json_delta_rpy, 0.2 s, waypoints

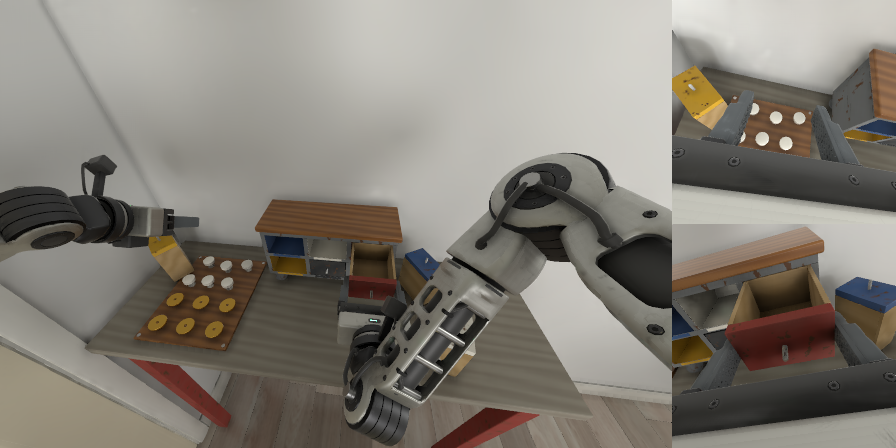R 417 -11 151, 98 4 -20, 4 -100 0, 90. L 449 404 240, 79 3 -62, 4 -100 0, 62. Base. Camera 125 14 532, 78 12 -62, 16 -99 0

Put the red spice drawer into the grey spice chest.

{"right": {"position": {"x": 3.7, "y": 0.7, "z": -0.3}, "rotation": {"roll": 0.0, "pitch": -0.1, "yaw": 0.1}, "grip": 0.73}, "left": {"position": {"x": -0.4, "y": 0.1, "z": -0.7}}}
